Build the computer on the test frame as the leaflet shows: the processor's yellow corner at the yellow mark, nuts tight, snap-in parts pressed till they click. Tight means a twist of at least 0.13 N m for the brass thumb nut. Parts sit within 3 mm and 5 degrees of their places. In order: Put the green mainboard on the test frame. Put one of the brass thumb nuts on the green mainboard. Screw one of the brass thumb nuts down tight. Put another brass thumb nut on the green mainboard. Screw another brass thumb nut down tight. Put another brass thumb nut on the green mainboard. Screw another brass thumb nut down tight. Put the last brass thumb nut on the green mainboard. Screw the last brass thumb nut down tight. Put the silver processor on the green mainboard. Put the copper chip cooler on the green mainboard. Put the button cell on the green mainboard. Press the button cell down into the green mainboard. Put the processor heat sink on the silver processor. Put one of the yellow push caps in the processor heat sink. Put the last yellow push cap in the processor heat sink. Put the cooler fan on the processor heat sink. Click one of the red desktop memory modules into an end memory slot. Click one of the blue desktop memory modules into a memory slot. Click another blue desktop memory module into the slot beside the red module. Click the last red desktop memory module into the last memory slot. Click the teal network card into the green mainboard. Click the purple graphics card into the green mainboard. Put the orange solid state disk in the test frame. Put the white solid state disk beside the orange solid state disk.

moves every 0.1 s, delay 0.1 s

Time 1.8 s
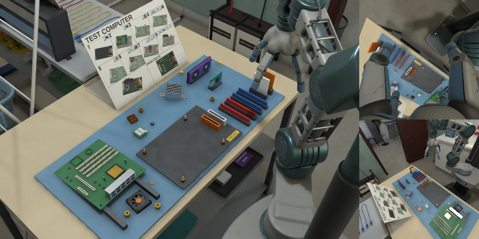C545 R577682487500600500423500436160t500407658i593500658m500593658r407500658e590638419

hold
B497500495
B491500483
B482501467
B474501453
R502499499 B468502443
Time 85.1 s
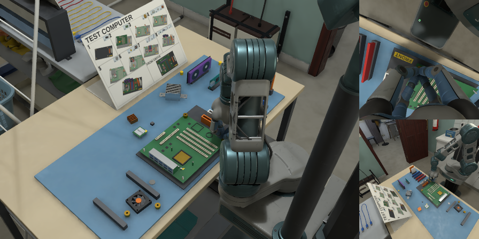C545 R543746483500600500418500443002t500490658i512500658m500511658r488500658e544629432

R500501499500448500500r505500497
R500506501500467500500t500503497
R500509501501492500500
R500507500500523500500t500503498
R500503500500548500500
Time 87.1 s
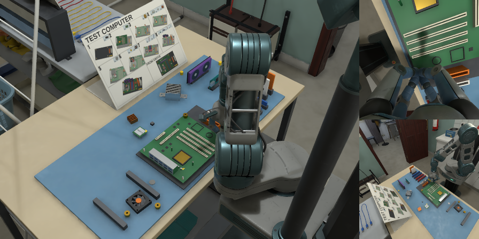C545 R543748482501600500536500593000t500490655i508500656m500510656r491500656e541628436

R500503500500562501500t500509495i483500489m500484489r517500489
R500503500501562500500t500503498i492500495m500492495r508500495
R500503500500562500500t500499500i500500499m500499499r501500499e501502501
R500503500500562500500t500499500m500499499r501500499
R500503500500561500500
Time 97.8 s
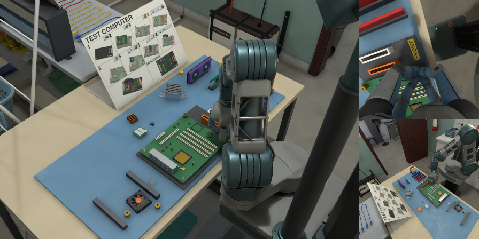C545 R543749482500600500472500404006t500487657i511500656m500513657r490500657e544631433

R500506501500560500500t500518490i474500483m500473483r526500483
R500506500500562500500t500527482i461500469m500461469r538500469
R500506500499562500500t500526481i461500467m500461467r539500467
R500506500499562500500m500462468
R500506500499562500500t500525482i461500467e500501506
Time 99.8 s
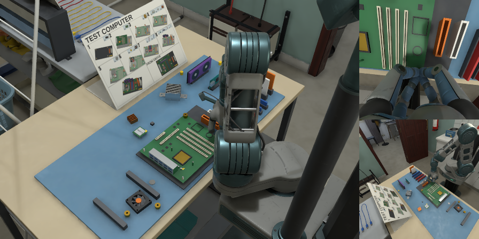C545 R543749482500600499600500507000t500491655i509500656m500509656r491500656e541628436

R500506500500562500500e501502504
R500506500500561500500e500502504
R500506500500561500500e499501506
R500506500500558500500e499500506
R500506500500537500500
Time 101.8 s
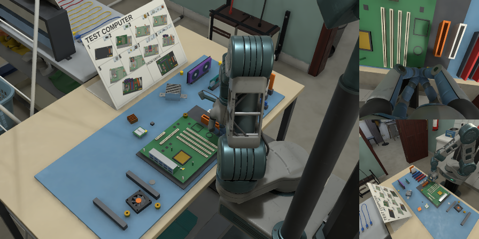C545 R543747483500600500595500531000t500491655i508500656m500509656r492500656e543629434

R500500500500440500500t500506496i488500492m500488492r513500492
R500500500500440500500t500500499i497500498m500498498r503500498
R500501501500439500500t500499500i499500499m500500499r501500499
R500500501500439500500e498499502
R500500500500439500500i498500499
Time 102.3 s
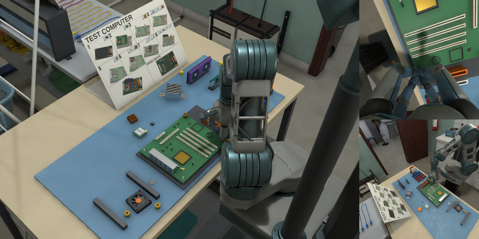C545 R543747483500600500513500599006t500488656i510500656m500512656r490500656e544630432

R500501500500440500500
R500501499500440500500e499500501
R500500500500439500500
R500500501500439499500i497500499
R500500500500440500500m500497499
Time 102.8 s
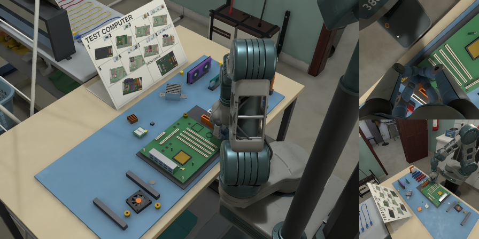C545 R543747483500600500416500555007t500487656i511500656m500513656r489500656e544630433

R500500500500440500500e498498502
R500500500500439500500
R500500501500439500500
R500500499500439500500e499500500
R500500500501440500500r503500499
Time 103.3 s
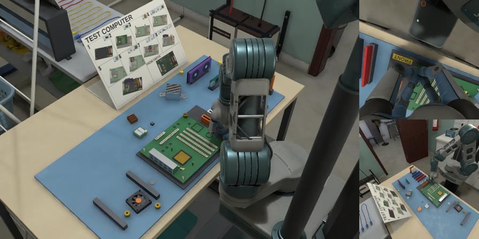C545 R543747483500600499415500448006t500487656i511500657m500513656r489500656e544630433

R500502501500444500500t500502500
R501509499500464500500
R501515500500491500500
R500512500500523500500i496500498r504500498
R500512500500548500500t500512493i481500489m500481489r518500489
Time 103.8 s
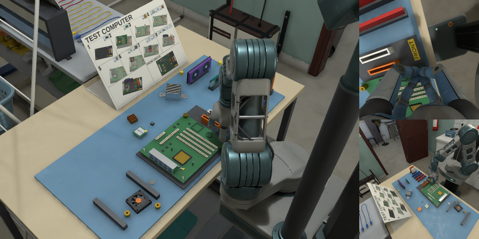C545 R543749482500600500473500404006t500488657i511500656m500513656r490500656e544631434

R500512500500560500500t500522485i467500476m500467476r533500476
R499512500499562500500t500527481i460500467m500461468r540500467
R499512500499562500500i461500468r539500468
R499512500499562500500e499503510
R499512500499562500500t500525483m500462469e500504510
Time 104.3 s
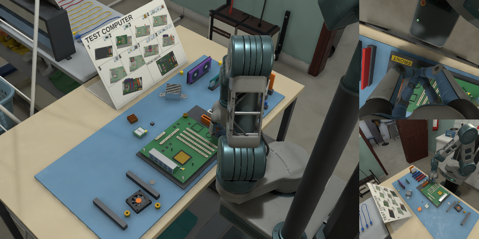C545 R543749482500600501404500471000t500491655i509500655m500510655r491500655e542629435

R499512500499562500500e499503511
R499512500499562500500
R499512500500562500500
R499512500500562500500
R499512501499562500500e500503511
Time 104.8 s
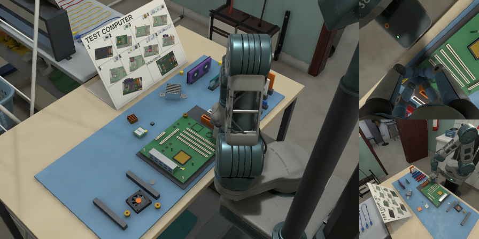C545 R543749482500600501432500574000t500491655i509500655m500510655r491500655e541629436

R500512501499562501500e502504510
R500512500500561501500e500503511
R499512501500562500500e500504510
R499512501499562500500e501504510
R500512501500562500500e500503512
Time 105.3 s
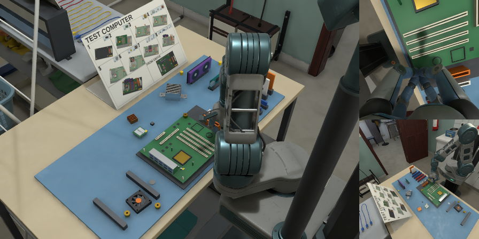C545 R543749482500600500537499593000t500491655i509500655m500509655r491500655e541629436

R500512501500562500500e500503510
R500512500500562500500e501504509
R500512500500562501500e501504510
R500512500500562501500e501504510
R500512500500562500500e501504509
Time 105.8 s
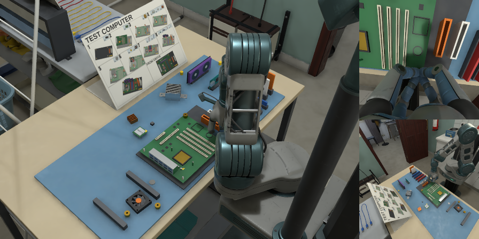C545 R543749482500600500600500508000t500491655i509500655m500509655r491500655e541629437

R500512500500563500500e500503511
R500513500500563500500e499503512
R499513500499563500500e500504510
R499513500499559500500e501505510
R500513500500538500500
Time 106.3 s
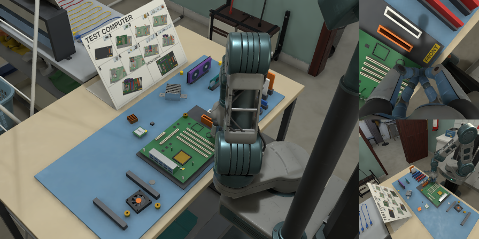C545 R543749482500600500551500414000t500491655i509500655m500509655r491500655e541629437

R499513500500516500500
hold
hold
R499506500
R499499500
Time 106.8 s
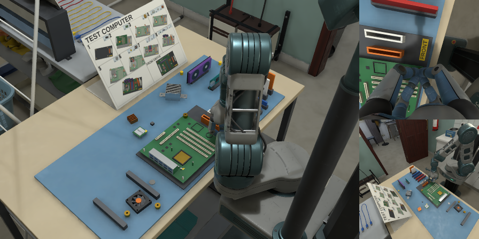C545 R543749482500600500521500402000t500491655i509500655m500509655r491500655e541629437

R500492500
R500487500r539500467
R500488500r539500468
Rr539500467
hold
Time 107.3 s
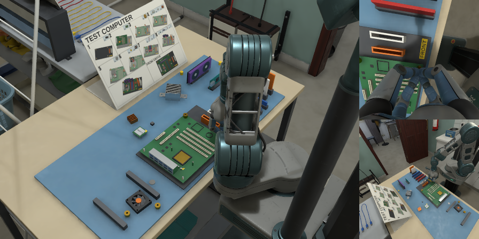C545 R543745482500600500520500402000t500491655i509500656m500509656r492500656e541628433

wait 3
Rt500517488i464500471m500464470r536500470
Rt500508495i486500492m500481487r514500492
Rt500476508i536500511m500519507r464500510
Rt500441509i593500499m500560509r407500499
Rt500423502i608500483m500580502r392500483
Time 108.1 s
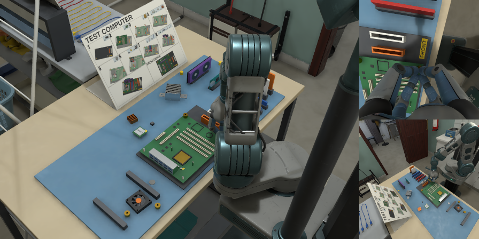C545 R543745482500600500519500402020t500478660i524500663m500516659r476500662e541628433

Ri581500472m500566495r419500472
Rt500470492i535500480m500537491r463500478
Rt500489496m500515495r487500490
Rt500496498i506500494m500505498r494500494
R500498500t500506500m500494500
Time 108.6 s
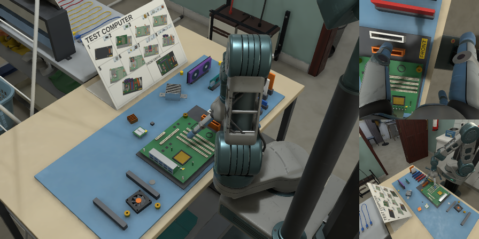C545 R543745482500600500519500402160t500406658i619500642m500593658r379500641e541628433

R499490499500498500500t500513500m500488500r498500498
R498481498500494500500t500512500
R494473494500484500500t500511499m500490499
R490468489500473500500t500511499m500490499
R486471484500461500500t500511500m500489500
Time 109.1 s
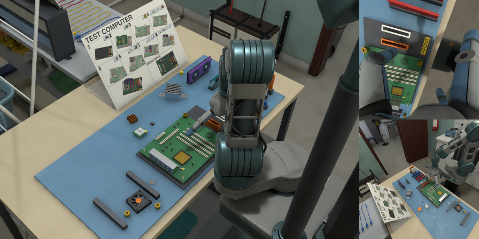C545 R541736481500600500536501407138t500423657i624500638m500580658r376500638e541626426

R484477480499453500500t500513500m500488500
R482483479499450499500t500513500m500488500
R482487479499450500500t500512500m500489500
R482491479499449500500t500512500m500488500
R482493480500449500500t500512500m500488500
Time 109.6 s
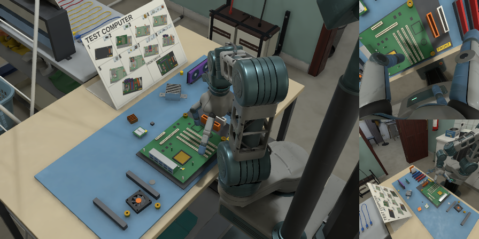C545 R532725470500600500595500468101t500442657i624500638m500562658r376500638e544625409

R481495480500449500500t500512500m500488500e513500486
R482497479499450500500t500512500m500488500
R483498479499450500500t500512500m500488500
R481499480500449500500t500512500m500488500
R481499479500449500500t500512500m500487500
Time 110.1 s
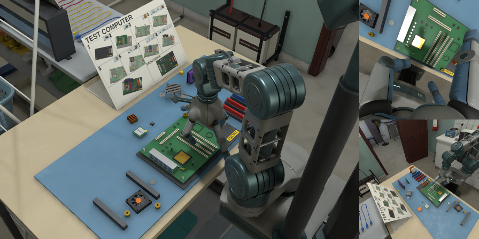C545 R522723459500600500581500558064t500462657i624500638m500545658r376500638e549625401

R482500479500450500500t500512500m500487500
R482500480499450500500t500505500m500487500
R482501479499449500500t500505500m500488500
R482502479499449501500t500503499m500496498r501500501
R482503479500449501500t500508498i497500502m500493497r505500504
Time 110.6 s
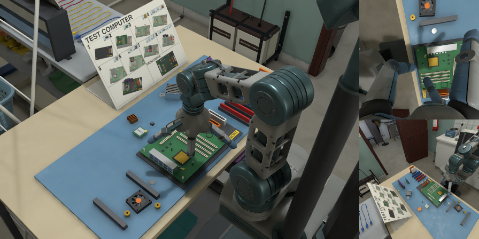C545 R512723448500600500499500600032t500475658i624500638m500526658r376500638e553625398

R482503480500450500500t500501499i500500499m500497499r500500501
R482504480500450500500t500502499i498500502m500493498r502500502
R482505479499449500500t500498501i502500499m500500501r497500498
R482506479500449500500t500501500i501500500m500501500r499500499
R482508480500450500500t500504499i496500503m500496499r501500501
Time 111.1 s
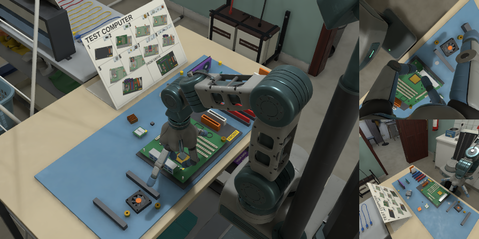C545 R503726436500600500418500557024t500478657i623500639m500521656r377500639e553625398

R482510479500450500500t500499500i500500499m500500501r499500499
R482513480499449501500t500502499i498500502m500495498r502500501e490505501
R482517479499449501500t500497502i503500497m500503502r498500498
R483523479500450501500
R483528481500453500500m500504502
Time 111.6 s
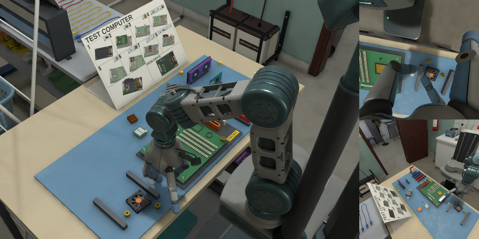C545 R493733425500600500406500467022t500479657i623500639m500520656r377500639e547627399

R487535484500461500500t500499500
R491537488500472501500
R495532494500485501500
R498523498500494501500
R500512500
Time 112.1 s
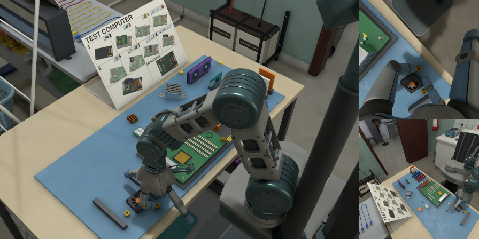C545 R487750419501600500436500423027t500477657i624500638m500523657r376500638e534631402

hold
R501500500500501500500
hold
R500501501
R500505501
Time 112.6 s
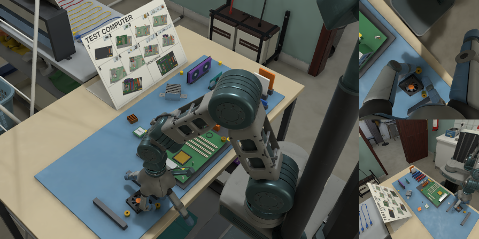C545 R487752419500600500436500423027t500477657i624500638m500523657r376500638e532632403

R499510501500501500500
R499511500
R500510500
hold
R500502500
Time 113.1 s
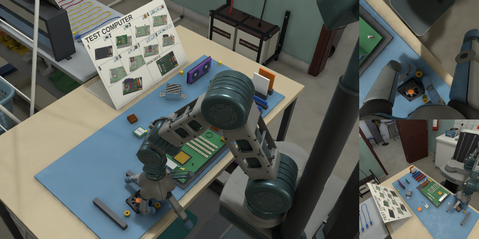C545 R487757419500600500436500423027t500477657i624500638m500523657r376500638e528634404

Rt500501500m500499500
Rt500505500m500495500
hold
Rt500505500m500495500
Rt500505500m500495500
Rt500505500m500495500
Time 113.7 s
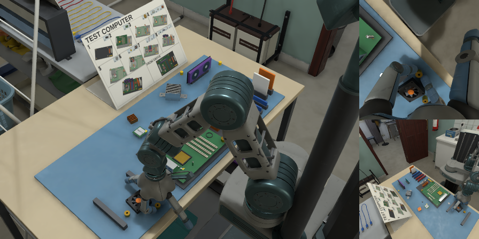C545 R487757419500600500436500423017t500482657i624500638m500518657r376500638e528634405

Rt500502499m500497499
Rt500505497i498500502m500491495r504500503
Rt500509494i494500505m500486491r507500506
Ri493500506m500485491
Rt500510495i493500506m500485492r507500505
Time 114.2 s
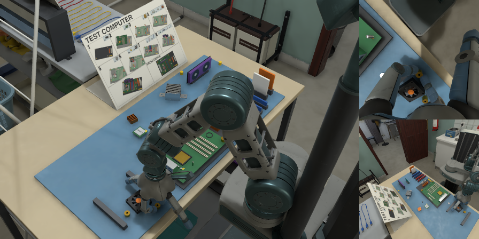C545 R487757419500600500436500423013t500484657i622500640m500516657r379500640e528634405

Rt500509496i493500505r507500505
Ri493500505m500486493r507500505
Ri493500505r507500505
R501494501i493500505r507500505
R500486501i493500505r507500504
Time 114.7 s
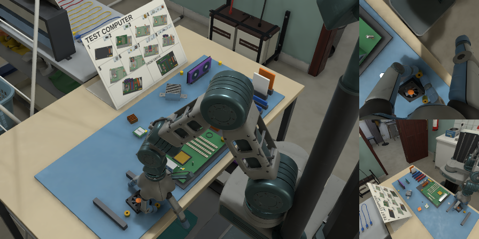C545 R487757419500600500436500423012t500485657i611500648m500516657r389500648e528634405

R500475500r507500504
R500466500i498500501r508500504
R502456503500498500500i502500499r507500504
R505448506500495500500
R512448514500488499500i500500499
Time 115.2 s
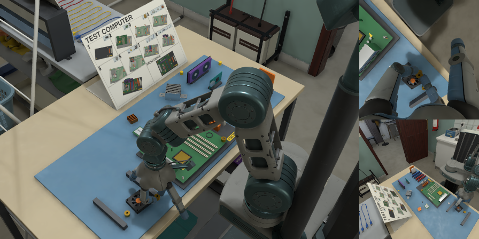C545 R487742419500600500436500423012t500485657i605500652m500516657r400500655e538629401

R521453524500479499500i501500499
R529470535500471499500i500500499
R535492542500464499500i496500502
R533515539500466499500i494500503
R525534530500475499500i493500504
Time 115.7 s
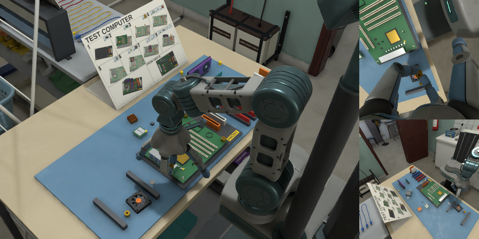C545 R500724433499600500474500403012t500485657i606500651m500516657r402500656e553626398

R516542518500485499500
R507539508501493499500i495500502
R502532502501498500500
R501525500
R501516500
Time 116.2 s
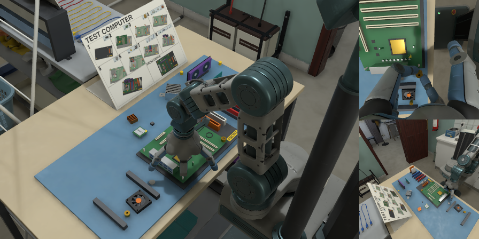C545 R507742442500600500500500400012t500485657i597500656m500516657r402500656e544626407

R501507500
R500501500
hold
hold
R500502500
R500506501498500500500
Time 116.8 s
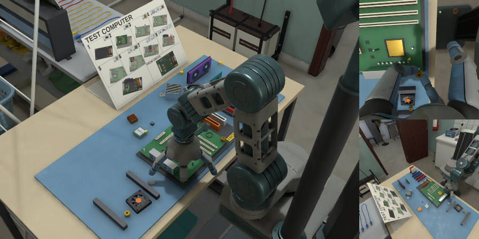C545 R507746442500600500500500400012t500485657i597500656m500516657r402500656e541627409

R500508501
R500508501
R500506500
hold
hold
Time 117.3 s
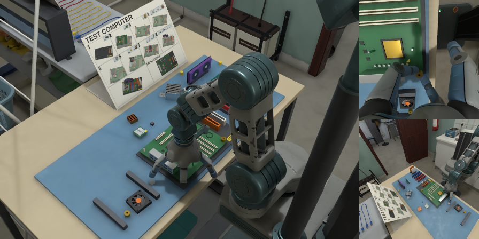C545 R507750442500600498500498400012t500485657i597500656m500516657r402500656e538628412

hold
R500502500
R500504500
hold
hold
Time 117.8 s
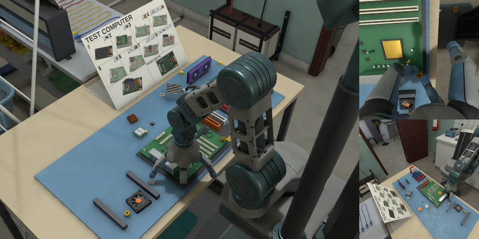C545 R507751442500600498500498400012t500485657i597500656m500516657r402500656e538628413

hold
Rt500504498m500492496
Rt500499500m500499500
Rt500498500m500502500
Rt500496500m500504500
R500501500
Ri502500499r498500499
Rt500499500i512500493r487500493
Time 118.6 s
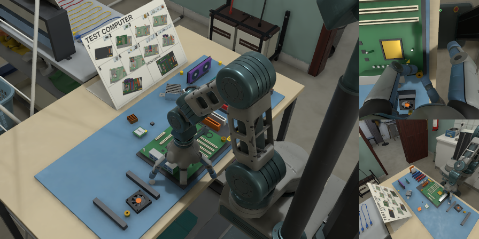C545 R507751442500600498500498400020t500481657i597500656m500519657r402500656e537628413

Rt500499500i518500490m500501500r481500488
R500495500i516500490r482500488
R500487500i515500489m500501500r487500490
R500481500i510500492r491500493
R501479500i506500495r494500495
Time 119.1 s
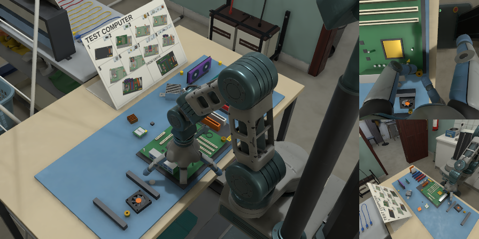C545 R507749442500600498500498400023t500479657i616500645m500521657r383500644e539627411

R500484501t500499500i503500498
R500492501i502500498r498500498
Ri502500498
R500500500
hold
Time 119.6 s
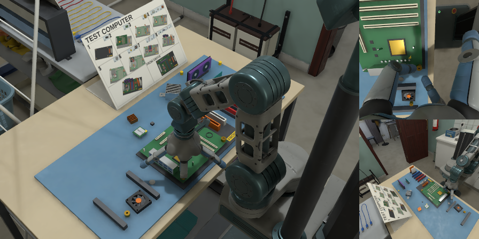C545 R507742442500600498500498400024t500478657i623500639m500521657r376500638e543626407

Rt500496502i499500501m500504502r501500501
Rt500479507i492500507m500521506r508500507
Rt500456507i481500514m500546506r519500514
Rt500441500i475500517m500561500r526500517
Rt500451494i478500513m500552494r523500513
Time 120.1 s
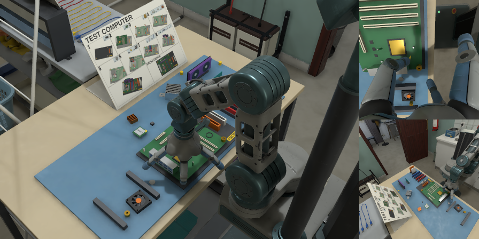C545 R507742442500600498500498400087t500445665i612500648m500551664r388500648e543626407

Rt500472493i486500507
hold
hold
Rr501500500
R500498500500498500500t500505500i495500500m500495500r505500500
R500495500500495500500i495500500r505500500
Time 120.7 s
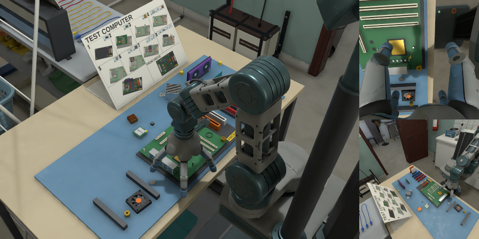C545 R507742442500600498500498400160t500407658i594500657m500593657r406500658e543626407

R500493500500490500500i495500500m500495500r504500500
R500492500501485500500t500504500i495500500m500496500r504500500
R500494500501484500500t500504500i495500500m500496500r504500500
R500498499501486500500t500504500i496500500m500496500r504500500
R500501500501491500500t500503500i496500500m500496500r504500500
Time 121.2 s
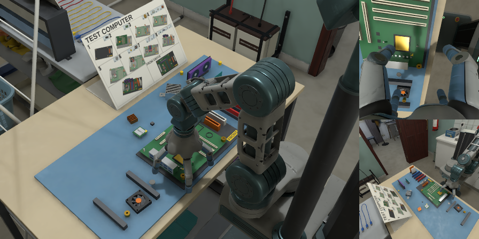C545 R507739442500600499520499402152t500415658i585500658m500585658r414500658e545626405

Rt500503500i496500500m500496500r504500500
R500500500t500503500i496500500m500496500r504500500
Rt500503500i496500500m500496500r504500500
Rt500503499i496500499m500496499r503500499
Rt500503499i496500499m500496499r503500499
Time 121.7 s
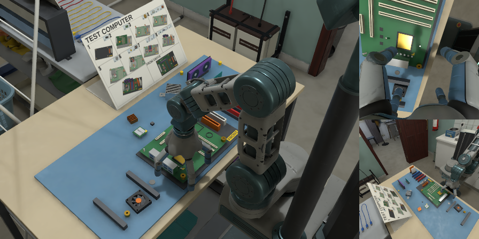C545 R507739442500600500528500404139t500420658i578500658m500578658r421500658e546626405

Rt500504500i496500500m500496500r504500500
Rt500505500i494500500m500495500r505500500
Rt500505500i494500500m500494500r505500500
Rt500505500i495500500r505500500
Rt500505500i495500500m500495500r505500500
Rt500505500i494500500m500494500r505500500
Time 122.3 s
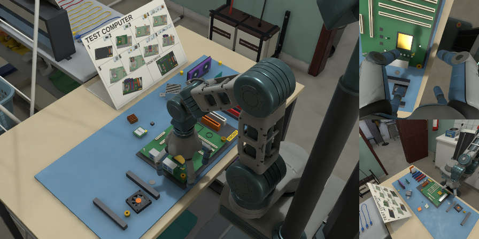C545 R507739442500600500528500404122t500429657i570500657m500570657r428500657e546626405

Rt500505500r505500500
Rt500505500i495500500m500495500r505500500
Rt500505500i495500500m500495500r505500500
Rt500505500i495500500m500495500r505500500
Rt500505500i495500500m500495500r505500500
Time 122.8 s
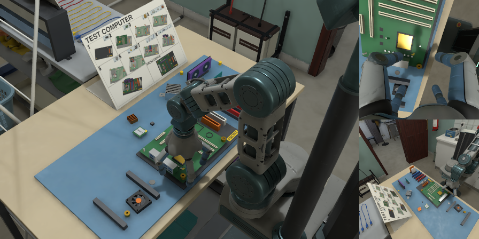C545 R507739442500600500527500404107t500437657i562500657m500562657r435500657e546626405

Rt500505500i495500500m500495500r505500500
Rt500505500i495500500m500495500r505500500
Rt500505500i495500500m500495500r505500500
Rt500505500i495500500m500495500r505500500
Rt500505500i495500500m500495500r505500500
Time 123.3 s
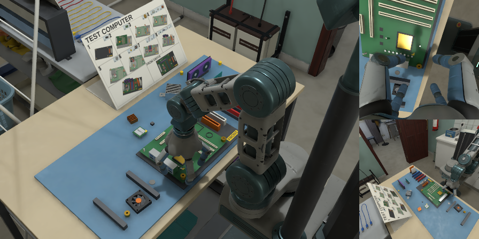C545 R507739442500600500527500404092t500444657i555500657m500555657r442500657e546626405

Rt500505500i495500500m500495500r505500500
Rt500505500i495500500m500495500r505500500
Rt500505500i495500500m500495500r505500500
Rt500505500i495500500m500495500r505500500
Rt500505500i495500500m500495500r505500500
